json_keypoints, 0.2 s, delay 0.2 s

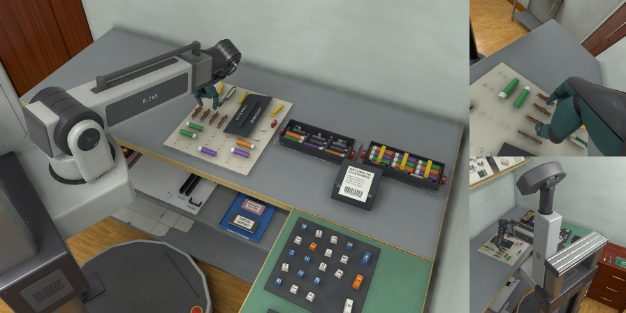R 520 157 88, 5 -16 -99, -37 91 -17, 21, tips 15 20 122, 15 76 123, 6 36 87, -9 32 79, -18 32 70. Base. Camera -63 -805 1030, 40 55 -73, 80 -60 -2
{"arm": {"points": [514.7, 176.1, 206.5, 527.8, 137.9, 91.6, 512.4, 175.7, 84.7], "thumb": [14.8, 19.5, 122.1], "index": [15.3, 75.6, 123.0], "middle": [6.2, 36.2, 87.0], "ring": [-8.6, 31.5, 78.5], "little": [-18.1, 32.4, 70.5]}, "base": [0.0, 0.0, 0.000]}

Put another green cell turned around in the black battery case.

{"arm": {"points": [454.4, 194.7, 203.6, 482.8, 152.4, 93.0, 450.9, 177.3, 83.1], "thumb": [14.8, 19.2, 122.1], "index": [14.5, 75.7, 122.7], "middle": [6.2, 36.6, 86.2], "ring": [-8.8, 31.6, 77.4], "little": [-17.5, 32.5, 70.2]}, "base": [0.0, 0.3, 0.000]}
